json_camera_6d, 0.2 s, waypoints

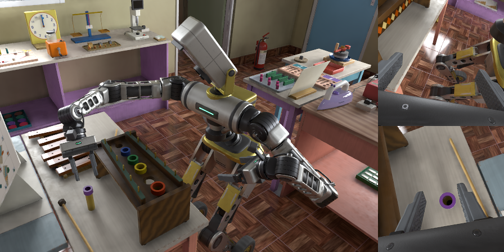R -340 162 997, 28 96 -4, -87 23 -43, 48. L 147 142 1006, -62 11 77, 69 -40 61, 110. Base. Camera 1599, 4 -84 -53
{"right": {"position": [-0.340, 0.162, 0.997], "rotation": [0.407, -0.158, -0.900, -0.870, 0.233, -0.434], "gripper": 0.048}, "left": {"position": [0.147, 0.142, 1.006], "rotation": [-0.370, -0.913, -0.174, 0.688, -0.395, 0.608], "gripper": 0.110}, "base": [0.000, 0.000, 0.000]}

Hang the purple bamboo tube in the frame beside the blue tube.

{"right": {"position": [-0.344, 0.177, 1.003], "rotation": [0.453, -0.173, -0.874, -0.833, 0.268, -0.485], "gripper": 0.048}, "left": {"position": [0.147, 0.142, 1.006], "rotation": [-0.370, -0.913, -0.174, 0.689, -0.395, 0.608], "gripper": 0.110}, "base": [0.000, 0.000, 0.000]}
